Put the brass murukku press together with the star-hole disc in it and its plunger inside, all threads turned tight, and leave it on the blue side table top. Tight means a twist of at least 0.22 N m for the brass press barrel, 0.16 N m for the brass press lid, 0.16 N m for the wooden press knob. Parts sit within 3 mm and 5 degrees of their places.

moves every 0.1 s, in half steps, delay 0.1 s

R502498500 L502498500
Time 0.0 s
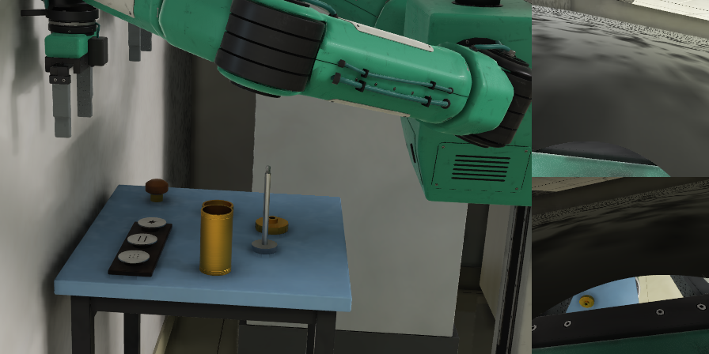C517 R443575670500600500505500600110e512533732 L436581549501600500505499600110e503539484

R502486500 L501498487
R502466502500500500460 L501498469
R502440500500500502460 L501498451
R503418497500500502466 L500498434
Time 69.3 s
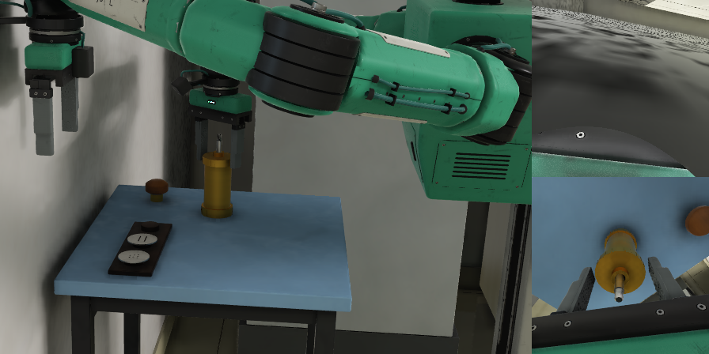C517 R483618639500600500415500552069e504571729 L435581527501600501505499600110e511541474

hold
R502498500500500500500
hold
R502498502500500500460
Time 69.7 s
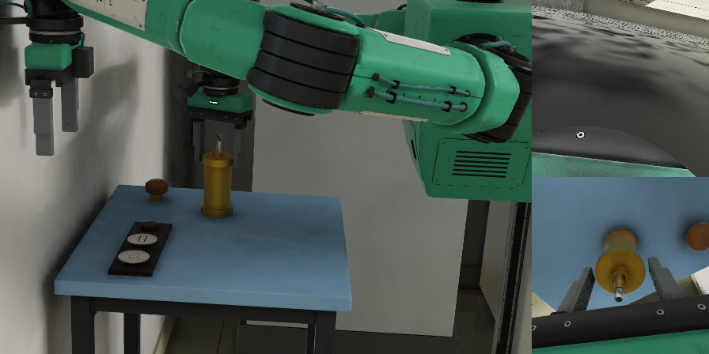C517 R483618639500600500410500544069e504571728 L435581527501600500505499600110e511541474

R502498502500500500460
R502500502500500500460
R502500502500500500490
R502504502500500500490
R502506502500500500490
hold
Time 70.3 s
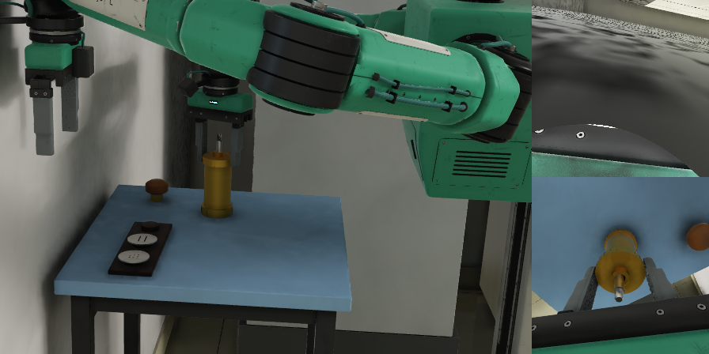C517 R483618639500600500410500544058e504571728 L435581527501600501505499600110e511541474

hold
R502506502500508500500
R502506502500540500500
R504506501500574500500
R504506501500590500500
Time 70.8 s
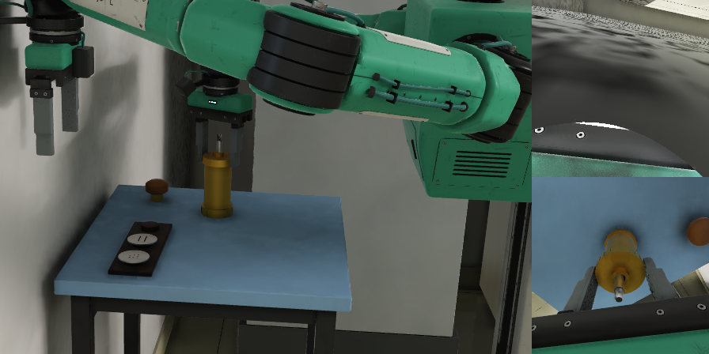C517 R483618639500600500416500555058e504571728 L435581527501600501505499600110e511541474

R504506499500594500500
R504504499500594500500
R504504499500594498500
R504506499500594498500
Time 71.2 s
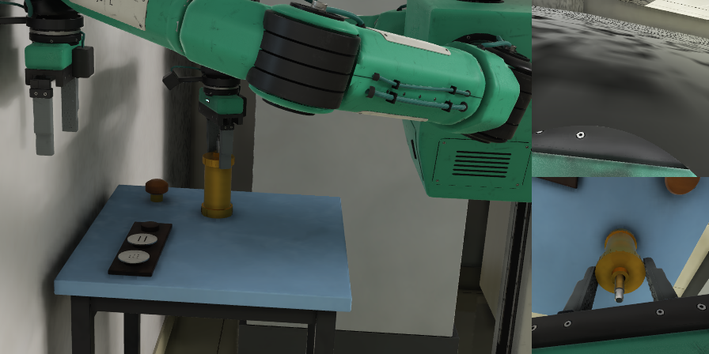C517 R483618638500600500471500596058e504573728 L435581527501600501505499600110e511541474

R504506499500594498500
R504504499500592498500
R504504499500592498500
R502506500500594498500
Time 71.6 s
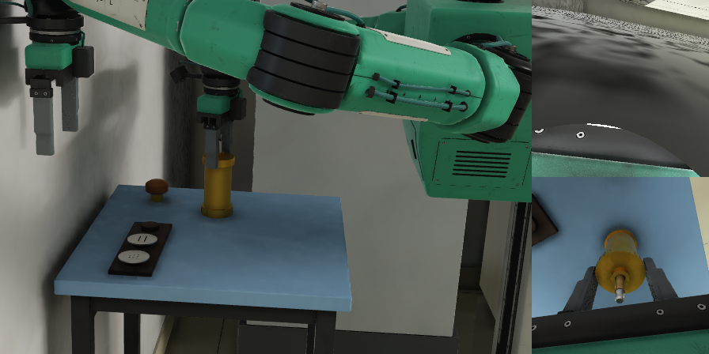C517 R483618638500600500541500591058e504574728 L435581527501600501505499600110e511541474

R502506500500594498500
R502506498500594498500
R502504498500594498500
R502506500500594498500
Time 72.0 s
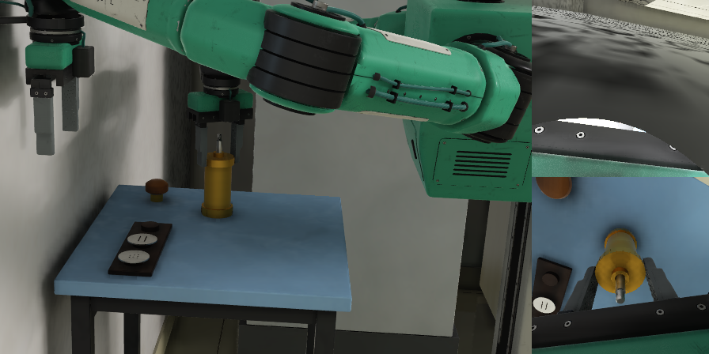C517 R483618638500600500590501543058e504576728 L435581527501600501505499600110e511541474

R502506500500594498500
R502506500500594498500
R500504500500594498500
R500504502498594498500
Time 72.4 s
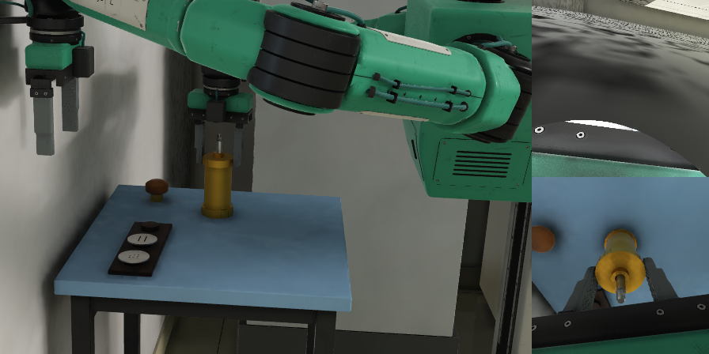C517 R483618638499600500596501473058e504578727 L435581527501600501505499600110e511541474

R500506502498594498500
R502506502500594498500
R502506502500594498500
R500504502498594498500
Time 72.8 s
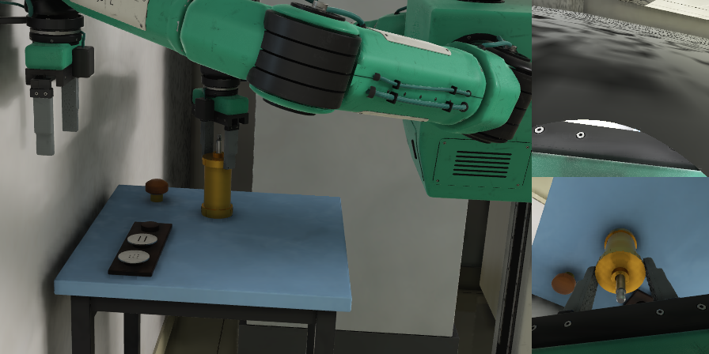C517 R482618638499600500555501417058e504580727 L435581527501600501505499600110e511541474

R500506502498594498500
R502506502498594498500
R502506502498594498500
R502504502498594498500
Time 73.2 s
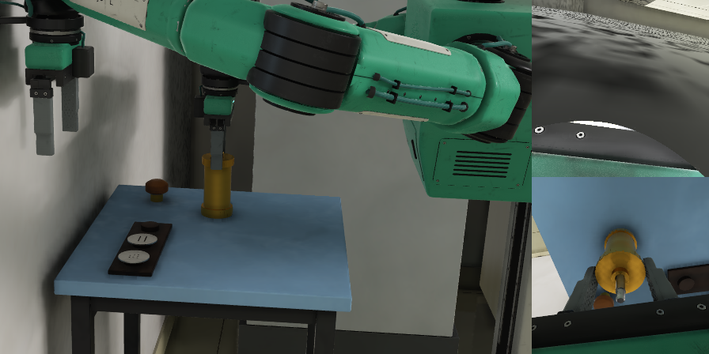C517 R482618638500600500488500401058e505582726 L435581527501600501505499600110e511541474

R502504502498594500500
R502504502498594500500
R502506502500594500500
R502506502500594500500
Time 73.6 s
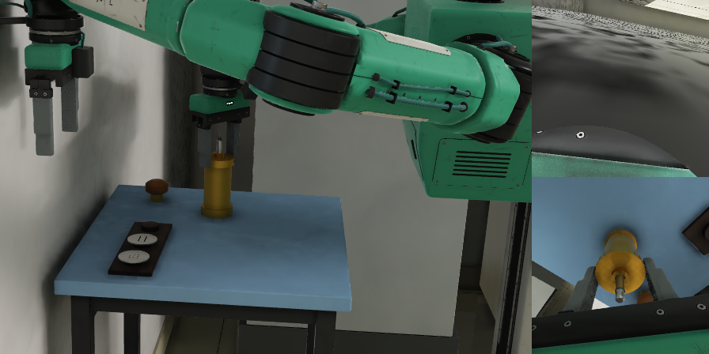C517 R482618638500600500426500433058e505585726 L435581527501600501505499600110e511541474

R503504503498592500500
R503504503498562500500
R503504503500524500500
R502504502500506500500
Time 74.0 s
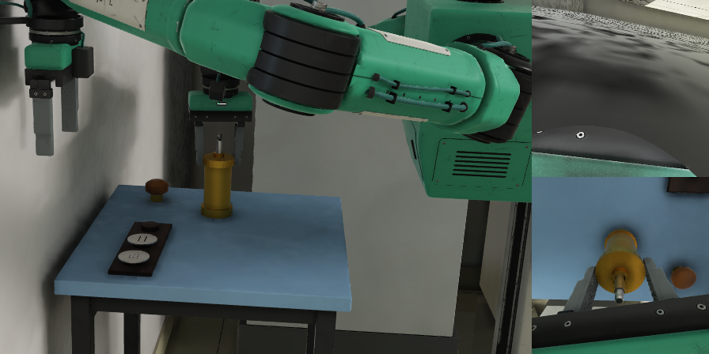C517 R483618638500600500401500488058e505587725 L435581527501600501505499600110e511541474

hold
R502498502500500500510
hold
R502498502500498500500e497480505
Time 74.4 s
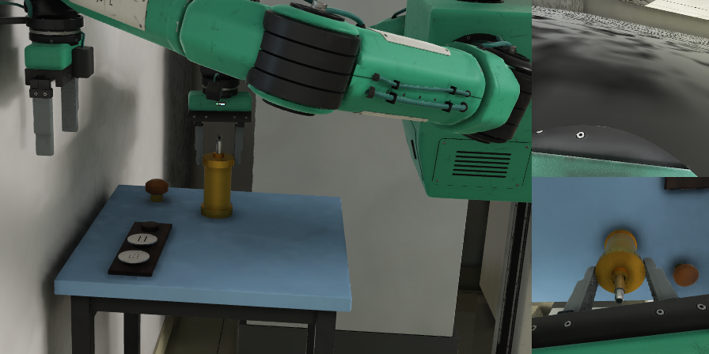C517 R482618638500600500400500490066e505587725 L435581527501600501505499600110e511541474

R502484502500464500500e493438516
R502466502498422502500e493428514
R502472500498400502500e495456505
R502490502500396500477
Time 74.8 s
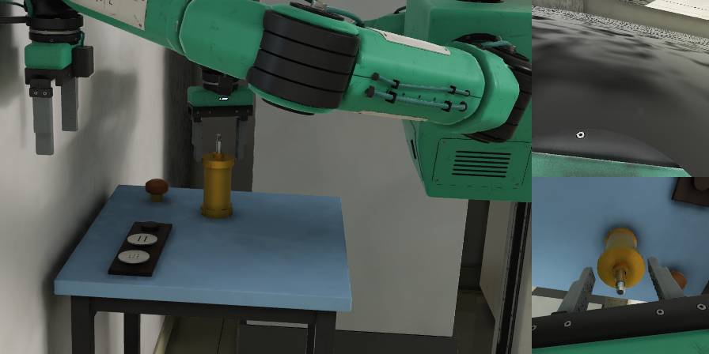C517 R483615638500600500408500462068e504577727 L435581527501600501505499600110e511541474

R500498502500396500500
R500498502500396500500
R502498502500394500500
R502498500498394502500
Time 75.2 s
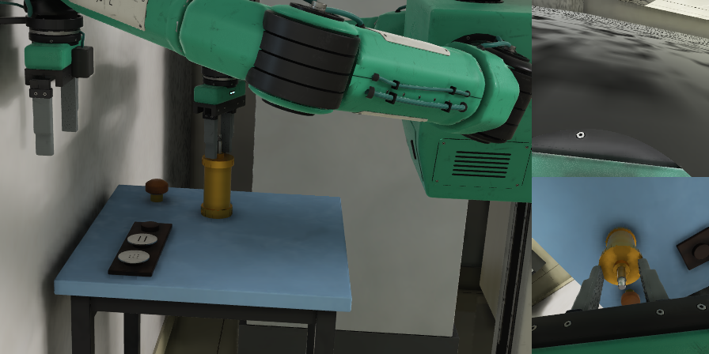C517 R482614638500600500463500407045e504575727 L435581527501600501505499600110e511541474

R502498500498396502500
R502498502500396500500
R502500502500396500500
R502502502500398500500
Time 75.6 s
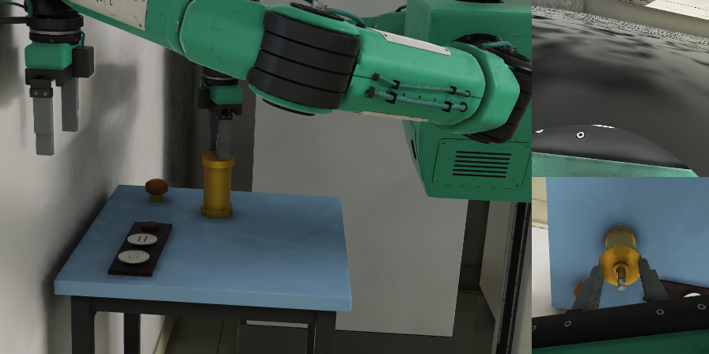C517 R483614638500600500542500409045e504574727 L435581527501600501505499600110e511541474

R502502502500430500500
hold
R502500502498496500500
hold
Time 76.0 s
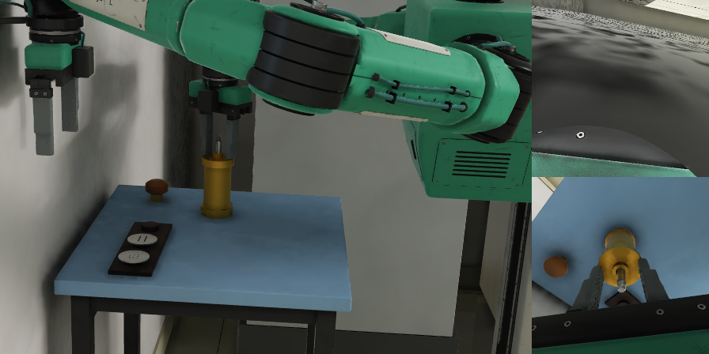C517 R483614638500600500581500441045e504574727 L435581527501600501505499600110e511541474

hold
hold
R500504500
R500508500
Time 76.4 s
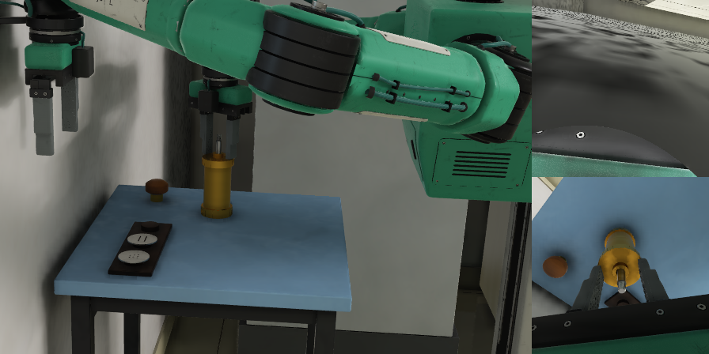C517 R483614638500600499581499441045e504574728 L435581527501600501505499600110e511541474

R502512502500510500500
R502516502500524500500
R504522501500538500500
R504526501500546498500
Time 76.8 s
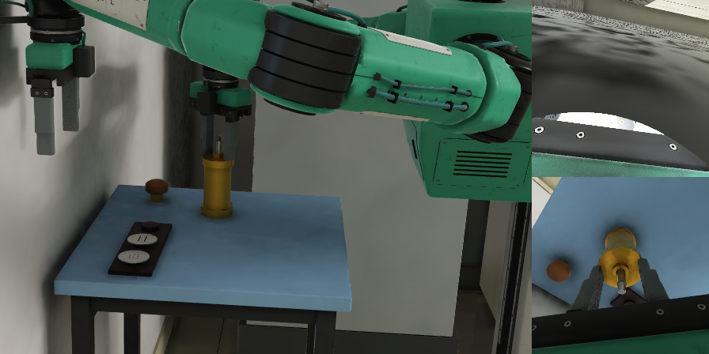C517 R482615638499600500573500432045e504575727 L435581527500600501505499600110e511541474

R504528501500550498500
R504528501500552498500
R504530501500556498500
R504530501500560498500
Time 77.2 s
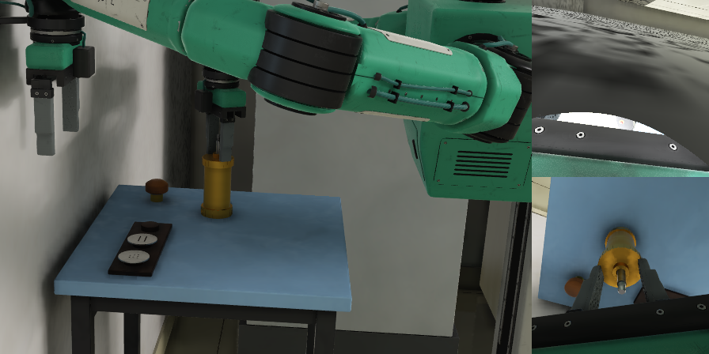C517 R482615638499600500542500409045e504576727 L435581527500600501505499600110e511541474

R504530501499562496500
R504530501499564496500
R502530502500564498500
R502528500500564498500
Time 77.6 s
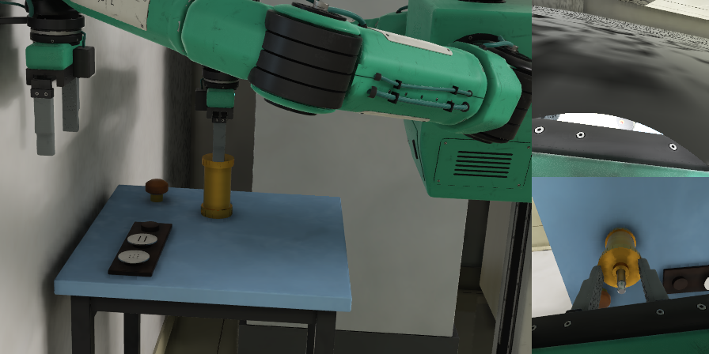C517 R483615638499600500497500400045e504577727 L435581527501600501505499600110e511541474

R502528500498564498500
R502530500498562498500
R500500502500490500500
R500500502500464500500 L500500502
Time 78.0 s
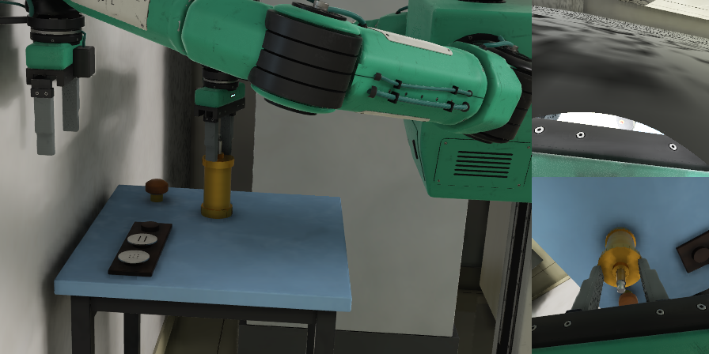C517 R482615638500600500459500409045e504579726 L435581527500600501505499600110e511541474

hold
hold
hold
R504478501e496470501
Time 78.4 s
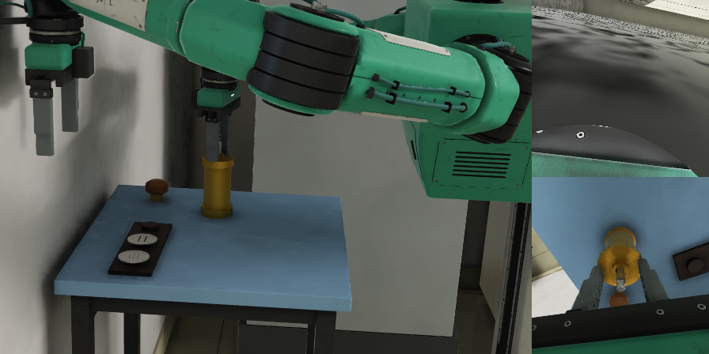C517 R482615638500600500472500404045e504578726 L435581527501600501505499600110e511541474

R502454502500496498522e495448505
R502432500500472500500e492442500
R502424502500442500500e494430499
R498426502500414500500e498432500 Le493504506
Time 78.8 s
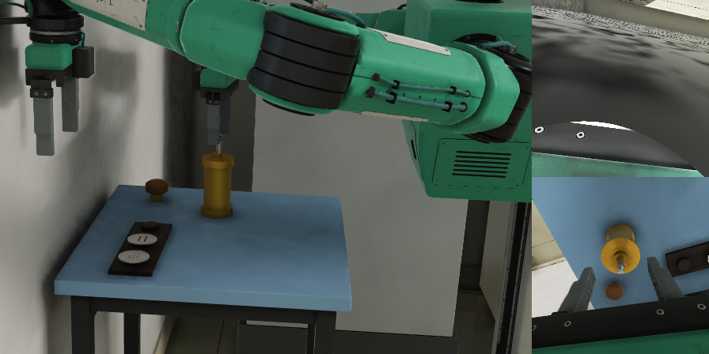C517 R482604638500600500488500401067e503569727 L435581527501600500505499600110e511541474

R491436506498396500500e505434505
R478466513500388500500e506462507
R464492522500386500500
R455520526500386500500
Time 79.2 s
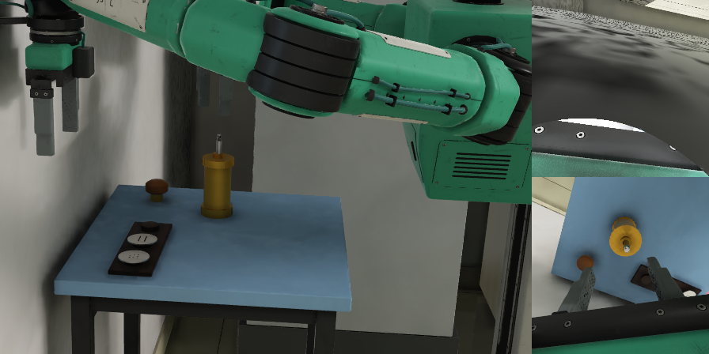C517 R479593640500600500562500422067e503556727 L435581527501600501505499600110e511541474

R449542530500386500500
R449552530500384500500
R453558527498384502500
R455560526498386502500e505530505
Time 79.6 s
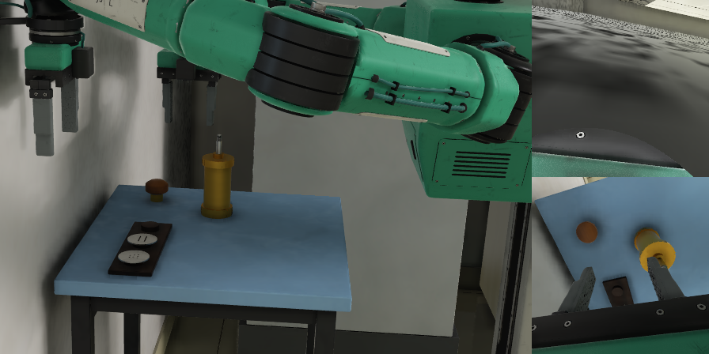C517 R467603646501600500600499498067e504562729 L435581527501600501505499600110e511541474

R457560526500386502500e502522502
R460560523500386500500
R464560520500386500500
R471550517498386502500
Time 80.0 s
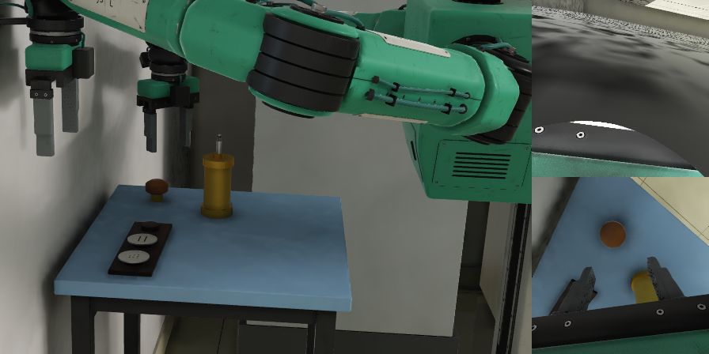C517 R457617651501600500566499575067e505568730 L435581527501600501505499600110e511541474

R480542513498388502500
R490528508500404502500
R497518503500428502500
R502508502500460500500
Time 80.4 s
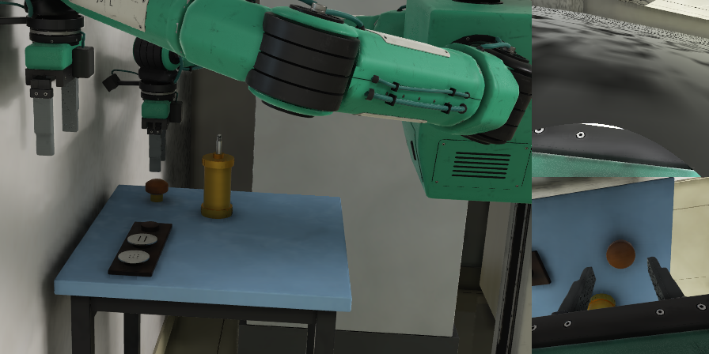C517 R453625653500600500494500600067e506572730 L435581527501600500505499600110e511541474

R502502502500486500500
hold
hold
R502518502
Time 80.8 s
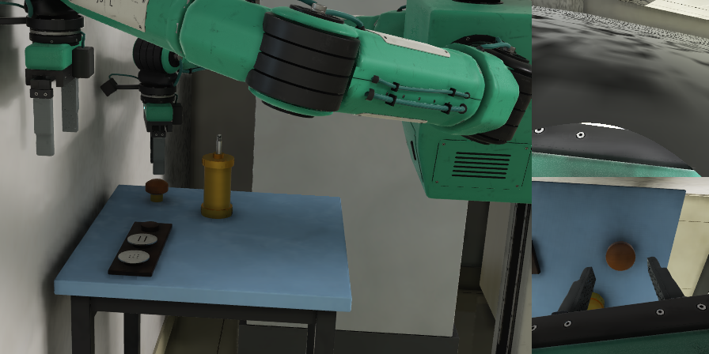C517 R453626653500600500483500598067e506572730 L435581527501600501505499600110e511541474

R502538502
R502548502
R502546502
R502534500
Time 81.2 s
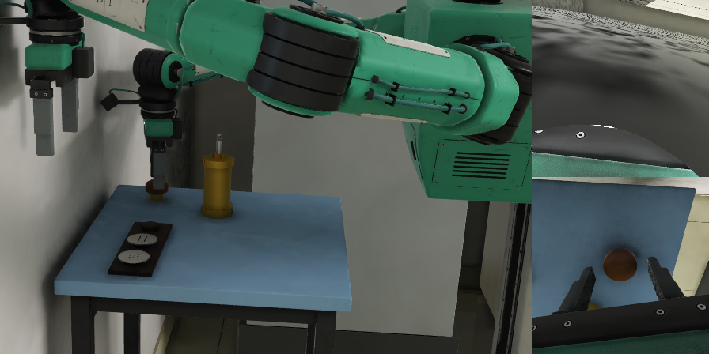C517 R453635654500600500483500599067e506576730 L435581527501600501505499600110e511541474

R502520500
R502508502
hold
hold
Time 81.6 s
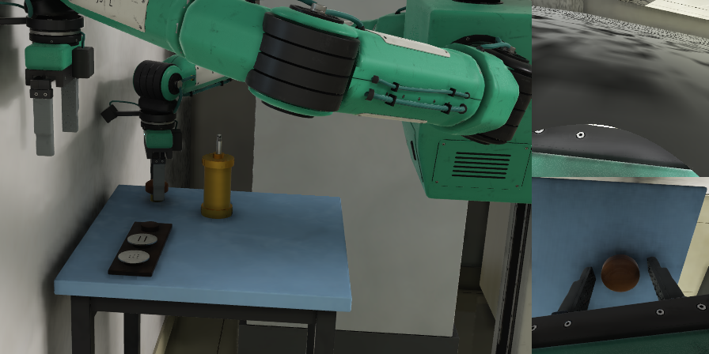C517 R453639654500600500483500599067e506578730 L435581527501600501505499600110e511541474

R500498500500500500460
R500498500500500500460
R502498502500500500460
R502498502500500500490
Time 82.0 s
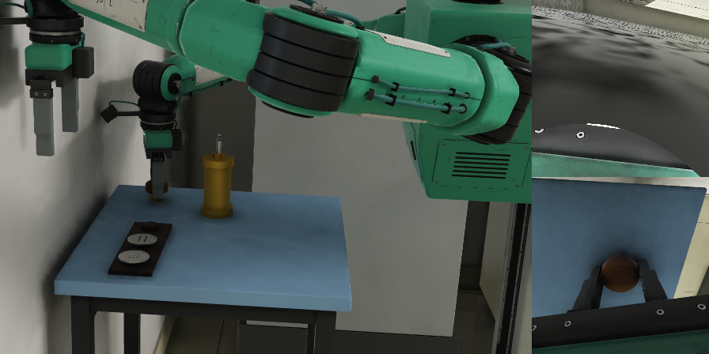C517 R453639654500600500483500599042e506578730 L435581527501600501505499600110e511541474

R502498502500500500490
R502498500500500500490
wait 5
R502476502
R506452499500498502500
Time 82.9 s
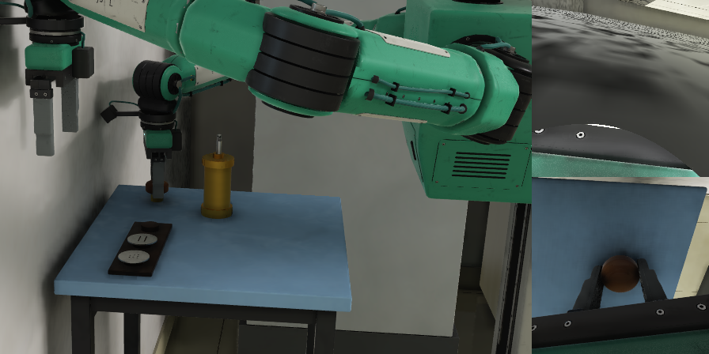C517 R453639654501600500483500599042e506578729 L435581527501600501505499600110e511541474

R515430495500490502500e497464503
R524420489500480500500e497460503
R533416484500472500500e496462501
R539418481500466500500e496464499
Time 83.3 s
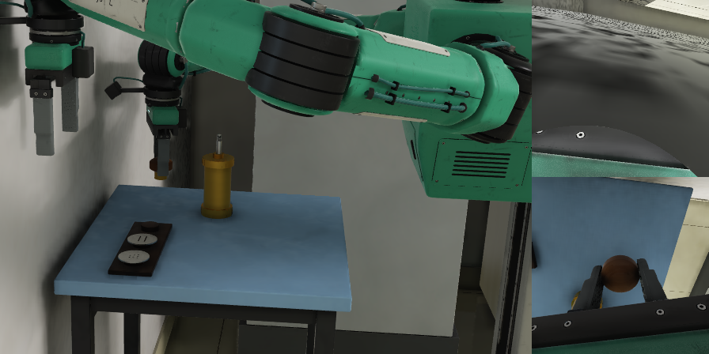C517 R456625652499600500475500597042e506571731 L435581527501600501505499600110e511541474

R544420478500462498500
R550424475500462498500
R554428474500462500500
R556432473500462500500
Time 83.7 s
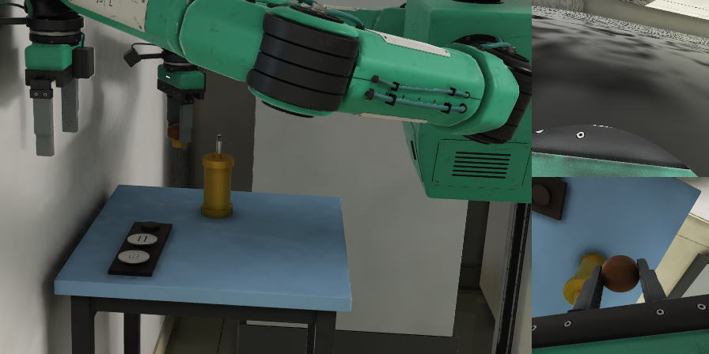C517 R465608647500600500449500586042e505563731 L435581527501600501505499600110e511541474

R557438471500462500500
R559450471500462498500
R552472476502462498500
R541496481500462500500
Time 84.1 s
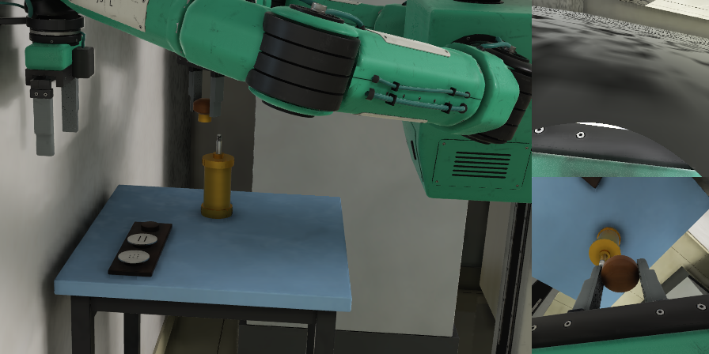C517 R477595641499600500426500568042e504557728 L435581527501600501505499600110e511541474

R524510489500468500500
R510516498500476500500
R504512501500486500500
hold
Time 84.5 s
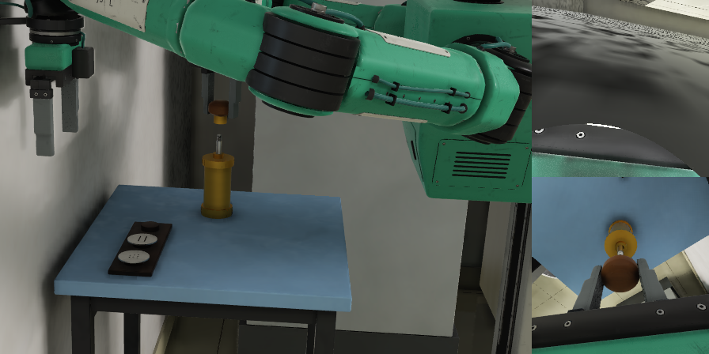C517 R483596638500600500412500548042e503559727 L435581527501600501505499600110e511541474

hold
hold
R500500502
R500504500
R502508500
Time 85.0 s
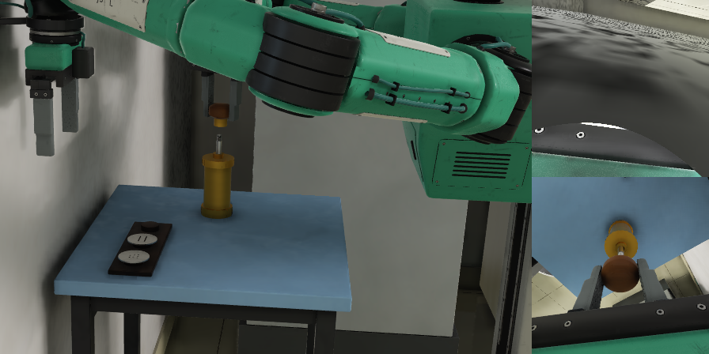C517 R483597638500600500411499546042e503559727 L435581527501600501505499600110e511541474

R502510500
R502510500
R502508502
R502508502
